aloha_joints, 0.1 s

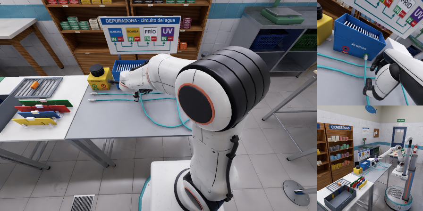R joints -35 11 117 -64 41 86, 580 256 78, 6 7 -100, 94 -33 3, 16, tips 24 40 155, 25 93 157, 9 62 105, -14 57 94, -30 55 84. Torso joints 478. Base. Head -2 52. Camera 16 155 688, 62 -2 -79, -3 -100 0
[-0.610, 0.197, 2.048, -1.124, 0.713, 1.502, 0.12, 0.024, 0.040, 0.155, 0.025, 0.093, 0.157, 0.009, 0.062, 0.105, -0.014, 0.057, 0.094, -0.030, 0.055, 0.084, 0.478, 0.000, 0.000, 0.000, -0.035, 0.907]

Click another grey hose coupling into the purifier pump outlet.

[-0.577, 0.140, 2.100, -1.012, 0.590, 1.291, 0.12, 0.024, 0.040, 0.155, 0.024, 0.094, 0.156, 0.009, 0.062, 0.105, -0.014, 0.057, 0.094, -0.030, 0.055, 0.084, 0.478, 0.000, 0.000, 0.000, -0.033, 0.908]
